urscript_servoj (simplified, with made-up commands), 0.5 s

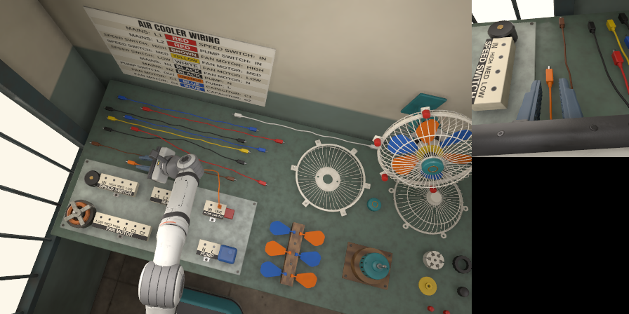R joints -8 43 81 66 66 63, 685 271 48, 2 85 -53, 100 -1 1, 22. Torso joints 353. Base. Camera 455 -116 1255, 26 6 -96, 24 -97 0
servoj([-0.1325, 0.7420, 1.4212, 1.1536, 1.1529, 1.0949])
rq_move(205)
set_torso([0.353])
set_base([0.000, 0.000, 0.0000])

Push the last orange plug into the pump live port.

servoj([-0.1369, 0.7548, 1.4209, 1.1632, 1.1533, 1.0948])
set_base([0.000, 0.000, 0.0007])
